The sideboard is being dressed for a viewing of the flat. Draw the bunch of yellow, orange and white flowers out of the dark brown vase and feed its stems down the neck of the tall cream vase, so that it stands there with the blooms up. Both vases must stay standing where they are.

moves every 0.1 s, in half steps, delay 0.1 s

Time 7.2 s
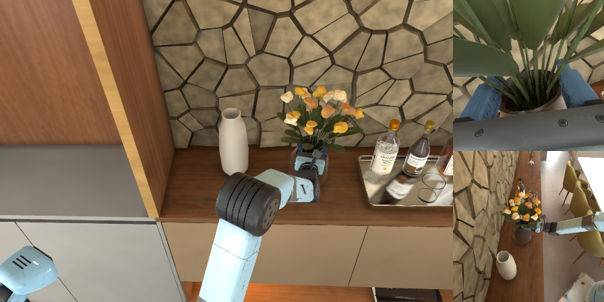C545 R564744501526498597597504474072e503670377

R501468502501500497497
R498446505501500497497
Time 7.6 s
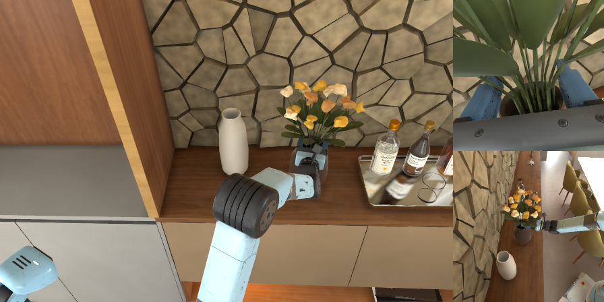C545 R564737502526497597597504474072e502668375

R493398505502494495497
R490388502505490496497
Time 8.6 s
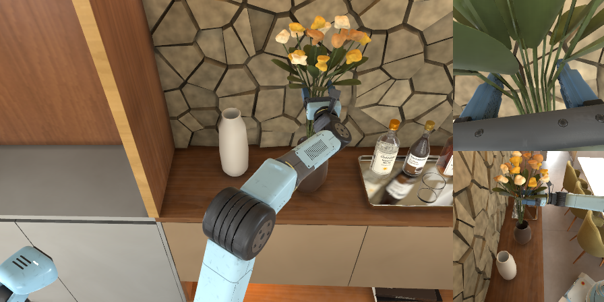C545 R560680502494491599600500506071e498660358

R424416515506472498497
R409430520506476498500
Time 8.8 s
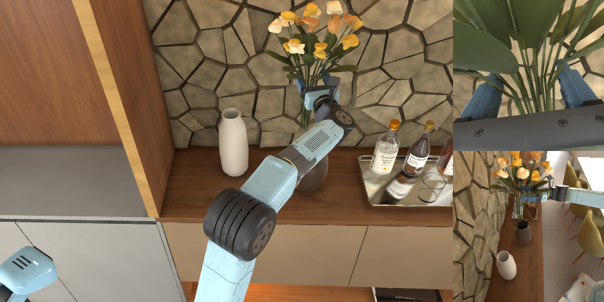C545 R553670503482489598598499518071e498660357

R400444524504478499497
R394458526504480499500
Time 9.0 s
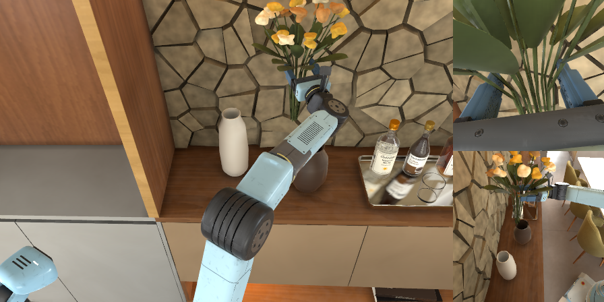C545 R543664506474488596597498526071e497660358

R393468526504484501500
R391474529504486501500
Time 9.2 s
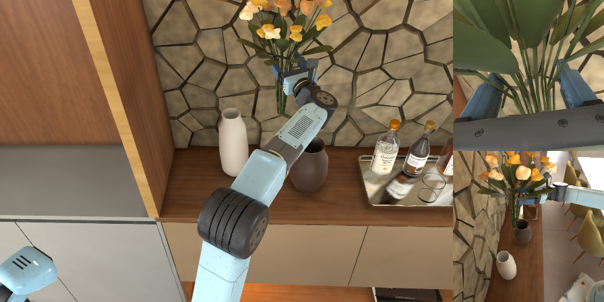C545 R532660509467487594594497533071e495660358

R391480529504486499500
R391488529502486499500
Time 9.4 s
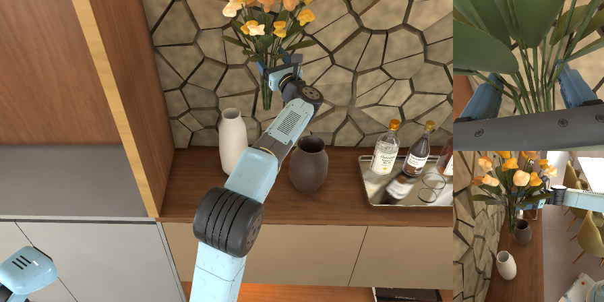C545 R520658512463485592593497537071e493659358

R393492528502488499497
R401500527502490499500
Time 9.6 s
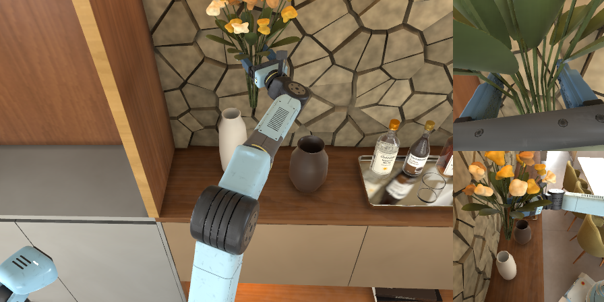C545 R508657515458485590591497542071e491659359

R415510524502490499500
R436518517502492499500
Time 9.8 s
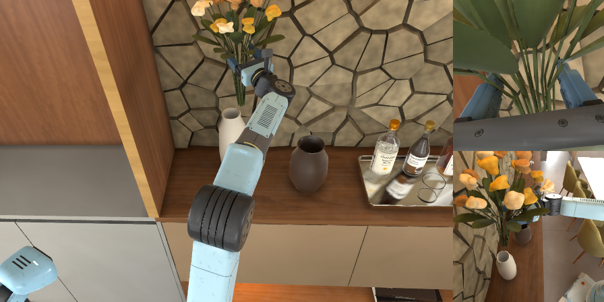C545 R498658518455485588589496545071e489659361

R455526512
R475524507500498500500
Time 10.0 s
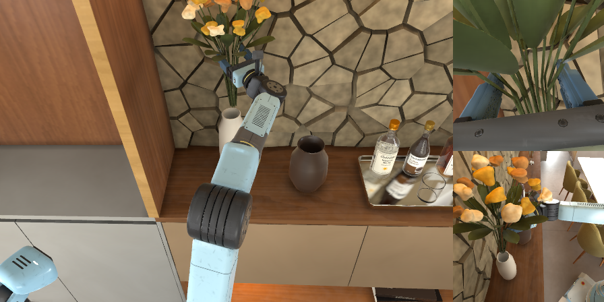C545 R492660519453484587588495547071e488660362

hold
hold
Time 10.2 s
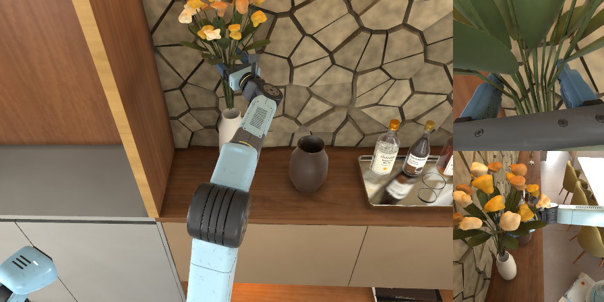C545 R490663520452484586588496548071e488660363

hold
hold
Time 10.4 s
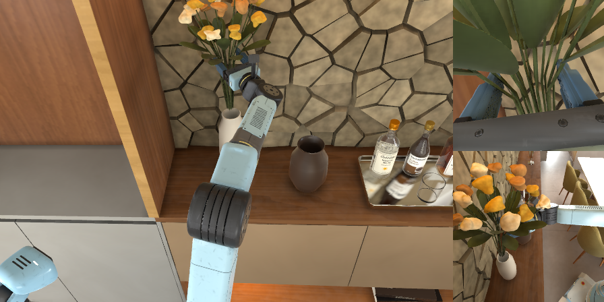C545 R490663520452484586588496548071e488660363

R500518500498500501500
R500540500e496502508
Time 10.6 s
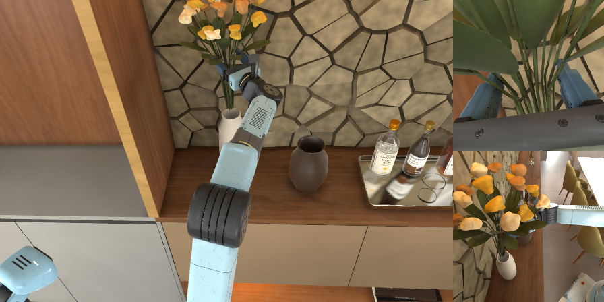C545 R490663520452484586588496548071e488660363

R501552502498500501500
R499554503
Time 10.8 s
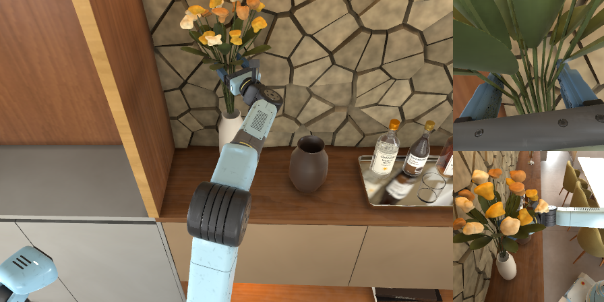C545 R490669520452485586588496548071e488660364

R499562504
R498566505
